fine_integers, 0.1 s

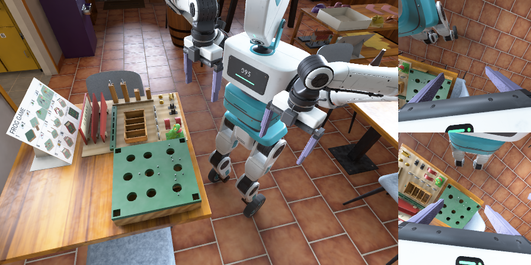R 372 -16 479, 0 0 -100, 0 100 0, 128. L 319 304 418, 0 0 -100, 0 100 0, 128. Base. Camera 807 465 939, -46 -51 -73, -76 65 2
37176,-1630,47871,2,31413,9,12800,31888,30388,41833,8,31416,4,12800,0,0,0

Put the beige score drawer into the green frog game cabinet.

37277,-2160,47471,139,31412,9,12500,31902,30365,41844,7,31410,-1,12800,0,-1,-2
